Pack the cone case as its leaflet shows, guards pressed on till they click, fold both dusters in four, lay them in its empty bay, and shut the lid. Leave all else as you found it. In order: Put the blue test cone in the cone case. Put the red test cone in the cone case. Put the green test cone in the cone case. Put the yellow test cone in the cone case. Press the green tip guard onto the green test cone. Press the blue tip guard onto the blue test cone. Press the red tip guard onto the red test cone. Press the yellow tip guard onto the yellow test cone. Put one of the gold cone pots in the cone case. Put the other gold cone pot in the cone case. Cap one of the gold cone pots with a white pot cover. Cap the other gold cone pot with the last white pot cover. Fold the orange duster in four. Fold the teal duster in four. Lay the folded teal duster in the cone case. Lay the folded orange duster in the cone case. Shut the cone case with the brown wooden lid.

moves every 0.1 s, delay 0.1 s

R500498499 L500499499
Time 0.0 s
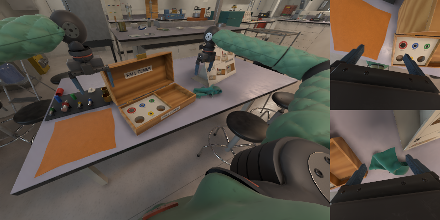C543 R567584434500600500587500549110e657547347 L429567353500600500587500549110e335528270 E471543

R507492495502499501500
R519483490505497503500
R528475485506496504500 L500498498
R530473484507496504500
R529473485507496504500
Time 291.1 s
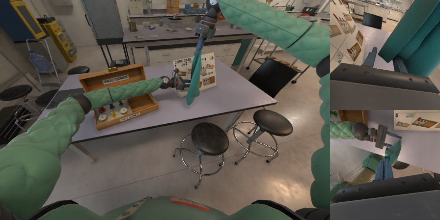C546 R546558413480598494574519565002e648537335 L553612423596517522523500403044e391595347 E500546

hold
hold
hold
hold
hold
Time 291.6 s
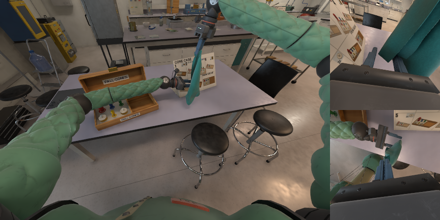C546 R546558413480598494574519565002e648537335 L553612423596517522523500403044e391595347 E500546

hold
hold
hold
L499498498500500500489
L499498497500500500478
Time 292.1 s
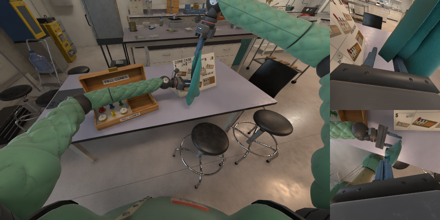C546 R546558413480598494574519565002e648537335 L553612423596517522523500403035e391595347 E500546

L500498496
L500498496500500500489
hold
L499498497500500500495
L499498497501500500495
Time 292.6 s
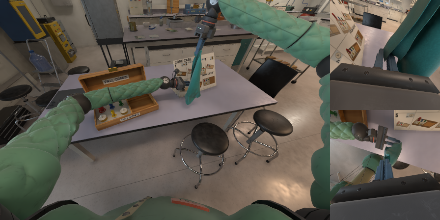C546 R546558413480598494574519565002e648537335 L553612422596517522523499403002e390595347 E500546

L500497497501500500495
hold
hold
hold
hold
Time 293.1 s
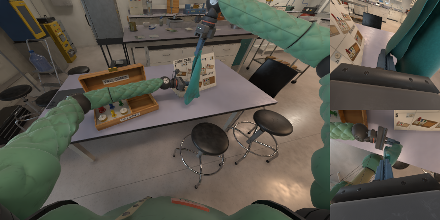C546 R546558413480598494574519565002e648537335 L553612421596517522523500403002e390595347 E500546

hold
hold
hold
hold
hold
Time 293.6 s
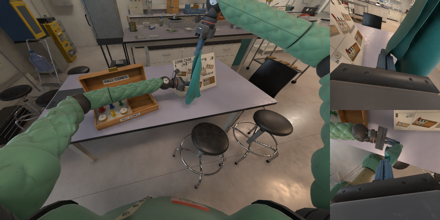C546 R546558413480598494574519565002e648537335 L553612421596517522523500403002e390595347 E500546

hold
hold
hold
hold
hold
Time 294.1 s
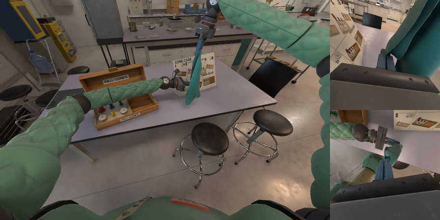C546 R546558413480598494574519565002e648537335 L553612421596517522523500403002e390595347 E500546

hold
hold
hold
hold
hold
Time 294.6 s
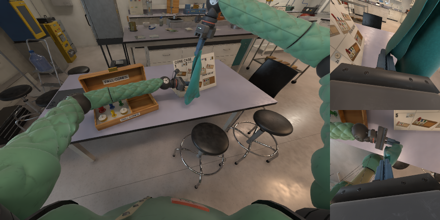C546 R546558413480598494574519565002e648537335 L553612421596517522523500403002e390595347 E500546

hold
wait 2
R499499498501496500500 L496500497499500502500
R500501498501492500500 L492501496499500504500
R501502497502490500500 L489500495499500505500
R501502497502490501500 L489502494499500505500
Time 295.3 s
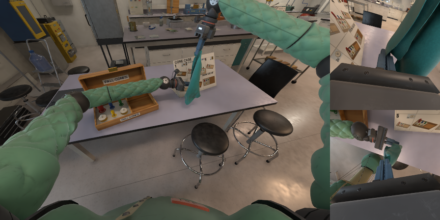C546 R547559413480598494569518570002e649538335 L551612421595521522523500403002e388589348 E500546

R502502497503489501500 L489501494499500506500
R502503497503488500500 L488501495499500506500
R502503497503487500500 L487500495499500507500
R502503497502486501500 L487502493498500507500
R503504497502485501500e499506502 L487500493498500507500e497470504
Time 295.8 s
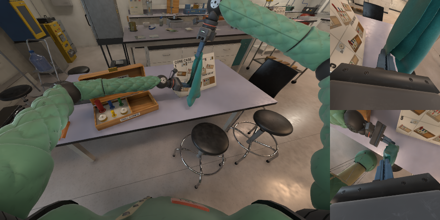C546 R548561412480598495552515584002e650540334 L546614419593531522523500403002e383573349 E500546

R503504496503485501500 L486500493498500508500e499469504
R503503496504485501500 L486498493498500509500
R502504496504483501500 L485499492498500509500
R502504496504483501500 L485498493498500509500
R502505497503483500500 L485499492498500509500
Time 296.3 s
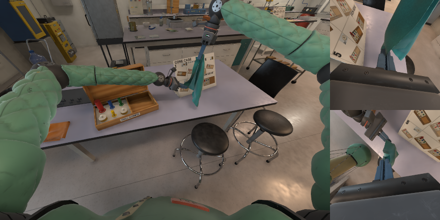C546 R550564411480598494526511596002e652543332 L538615415587544521523500403002e381552350 E500546

R503505497503483500500 L486497492498501509500
R503505496504482501500 L486496492498500509500
R504505496504481501500e501507500 L485495491498500510500e505472500
R504505496504481501500e500506500 L486495491498500510500e507471500
R503505496504481501500 L486494491498500510500
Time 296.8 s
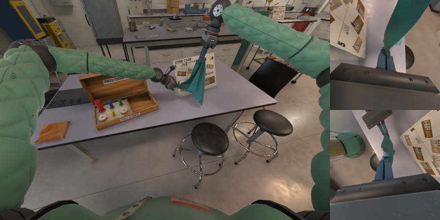C546 R552567409480598494494505600002e654546330 L531614412579558519523500403002e382532349 E500546

R503506496504481501500 L487495491498500510500
R503505496504481501500 L487494491498500510500
R503505496504480501500 L487494490498500510500
R503505496504481501500 L487493490498500510500
R504506496504481501500 L488493490498500510500e509483499
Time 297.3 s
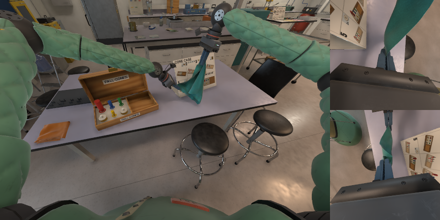C546 R554571408480598494461498592002e656549329 L525612408568572516523500403002e385516347 E500546

R504506496504480501500e500506500 L488492490497500510500e510483499
R504505496504480501500 L489491489497500510500
R503504496504481501500 L490491489498500510500
R503506496504481501500 L491490490498500510500
R503506496504481501500 L491490490498500510500
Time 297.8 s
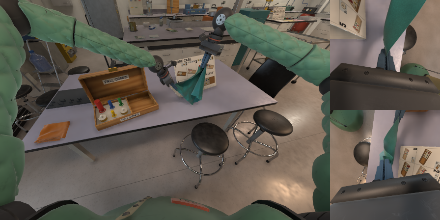C546 R557574407480598494432491573002e658552327 L519608403554583513523500403002e389502344 E500546

R503505496504481501500 L492490490498501510500
R503505496504481501500 L493489489498501509500
R503504496504482501500e500505500 L494488490498500509500e515487500
R503505496504482501500e500505500 L494488490498500509500e516486500
R503504496504482501500e501505499 L495488490498500509500
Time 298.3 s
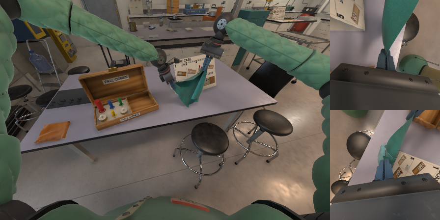C546 R559578405480598494412485546002e660554325 L516603398540591510523500403002e395491341 E500546

R503505497504483501500 L496489490498500509500
R502505497503484501500 L496488491498500509500
R502504497503484501500 L497487492498500508500
R503504497503484501500 L498489492498500508500
R503503497503486501500 L499489492499500507500e518492503
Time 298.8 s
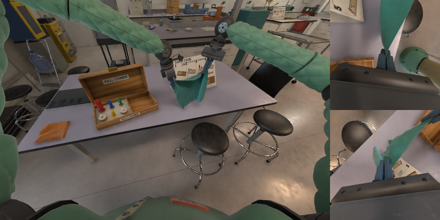C546 R561581404480598494403481516002e662556323 L515597394526596506523500403002e401484339 E500546

R502503497503487500500 L499489492499500507500e518491502
R502503496503487500500 L499489492498500507500
R502504496503487501500 L500490493498500507500
R502503497502488501500 L501490494499500506500
R501502498502489501500 L501491494499500505500
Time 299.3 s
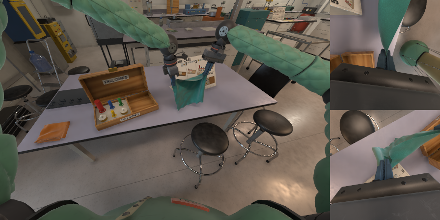C546 R563584403480598494402480492002e663558322 L515593391514599503523500403002e408478338 E500546

R500501498502490500500 L500492494499500505500
R500501498502491500500 L500492495499500504500
R500500498502494500500
L499497498500500501500
hold
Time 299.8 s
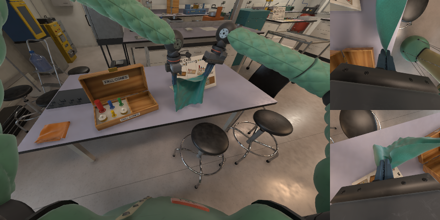C546 R563585403480598494405480478002e663559321 L515590389507600502523500403002e411475337 E500546

hold
hold
hold
hold
R498498499
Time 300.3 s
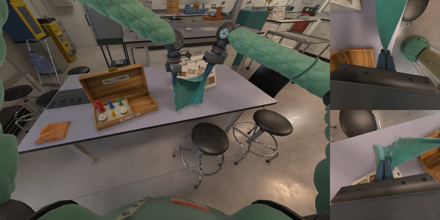C546 R563585403480598495405480478002e663559321 L515590389507600502523500403002e411475337 E500546

hold
hold
hold
hold
hold
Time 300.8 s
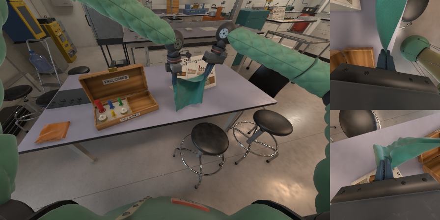C546 R563585403480598495405480478002e663559321 L515590389507600502523500403002e411475337 E500546

hold
hold
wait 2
R502498491 L500498491e506502503
R505498482 L502496482e506498500
R510497473 L505494473e506496499
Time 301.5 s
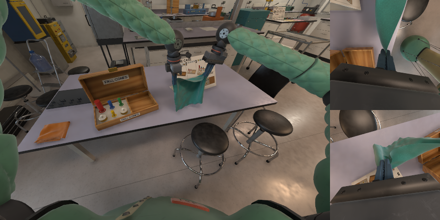C546 R564585401480598495405480478002e666559319 L516590387507600502523500403002e412473335 E500546

R512496468 L506494469e506495498
R512497466 L506497467e508495498
R511500466 L506500467e508497500
R510505468 L506505468e510499502
R509509469 L505510470e512500503
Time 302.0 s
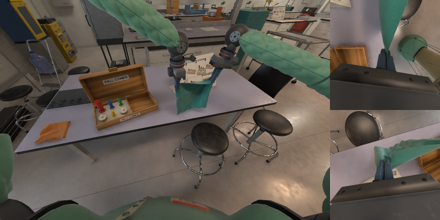C546 R570585385480598495405480478002e675559307 L519590372507600502523501403002e414467333 E500546

R508515471 L504517473e514503506
R507519474 L503521477e515506509
R505526480 L502526482e517510512
R502529487 L501528488e517514514
R500533493 L500531493e517517516
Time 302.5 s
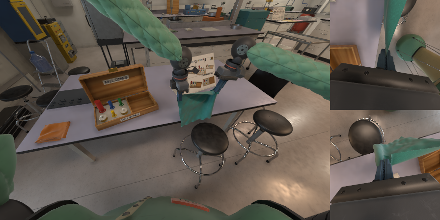C546 R574596373480598495405480478002e681562297 L521600361507600502523500403002e421468335 E500546

R499533497 L499533496e510527521
R499533498 L499532498e502534525
R499533499500500500500 L499532499e502534524
R499528499 L499526499e501532521
R500521499 L499520498e496533519
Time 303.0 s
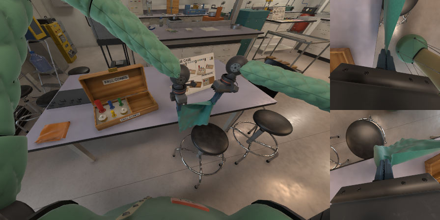C546 R574614372480598494405479478002e681568294 L522618360507600501523500403002e423480343 E500546

R499511498 L499510498e495525514
hold
hold
hold
hold
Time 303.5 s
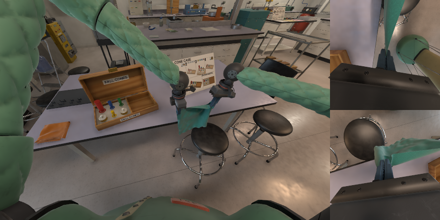C546 R574618372480598494405479478002e681569294 L522622359507600502523500403002e422485346 E500546

hold
hold
hold
hold
hold
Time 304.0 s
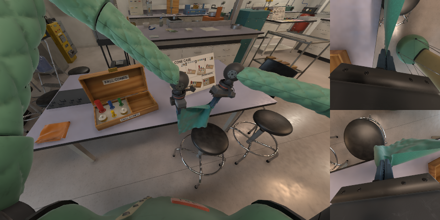C546 R574618372480598494405479478002e681569294 L522622359507600502523500403002e422485346 E500546

hold
hold
hold
hold
hold
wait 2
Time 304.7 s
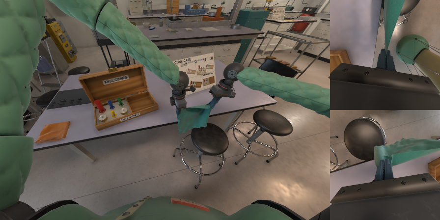C546 R574618372480598494405479478002e681569294 L522622359507600502523500403002e422485346 E500546

hold
R498502505 L498502505498500499500
R497506511499500500500 L496505512497500499500
R495511517 L494508519495500499500
R494513521499500499500 L493509522494500498500e487531513
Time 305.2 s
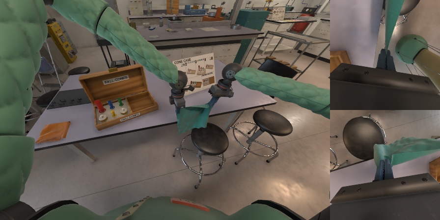C546 R573621376480598493405479478002e679570298 L520624364508600498523496403002e418491349 E500546

R494514522499500499500 L493510523493500498500
R493513522499500499500 L494510523494500498500
R494513522499500500500 L494509523494500498500
R494512523499500500500e484507522 L494508523494500498500
R494511524 L493508523494500499500
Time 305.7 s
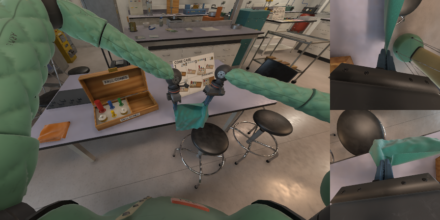C546 R571629388481598490405479479002e673574306 L518629376511598486522484404002e410505353 E500546

R493509525500500499500 L493507524494500499500e495530509
R493508525 L493505525494500498500e498530509
R493506526500500500500 L493503526494500498500e498529508
R493503526500500500500 L493503525495499499500e500528508
R493502526 L493502525495499499500e502527508
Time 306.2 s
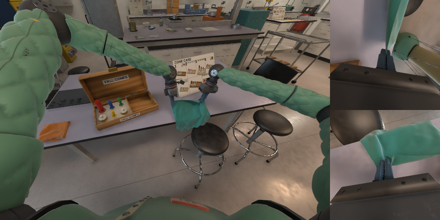C546 R567633401481598489404479479002e665577316 L514633389513596475522473406002e407517355 E500546

R493500527 L493501525495500498500e503527508
R493501527 L493501526495500498500e506527508
R493500527 L493501526496500499500e507525507
R493499527501500500500 L493499526497500499500e510522507
R493497528502500500500 L493498527
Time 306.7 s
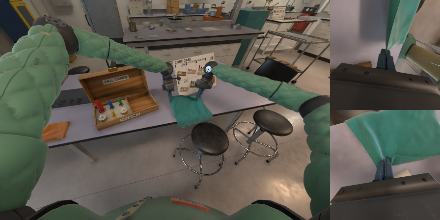C546 R564634416481598489404479479002e657578325 L511634403515593467521465409002e407525357 E500546

R492496527 L493496527501500500500
R492494527503500500500 L492495527502500501500
R492494527503500501500 L492494527503500501500e514509505
R494494523503500501500 L493495523503500501500e515507505
R495495517 L495495518503500501500
